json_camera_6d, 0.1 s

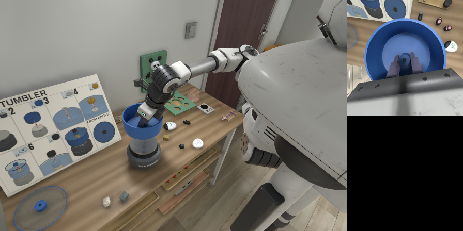R -112 29 699, -40 60 69, 43 -54 72, 27. Base. Camera 671, 8 -77 -63
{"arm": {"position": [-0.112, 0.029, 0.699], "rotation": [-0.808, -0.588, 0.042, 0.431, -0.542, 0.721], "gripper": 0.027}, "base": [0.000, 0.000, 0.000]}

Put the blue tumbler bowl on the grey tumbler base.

{"arm": {"position": [-0.114, 0.039, 0.709], "rotation": [-0.808, -0.588, 0.041, 0.432, -0.542, 0.721], "gripper": 0.000}, "base": [0.000, 0.000, 0.000]}
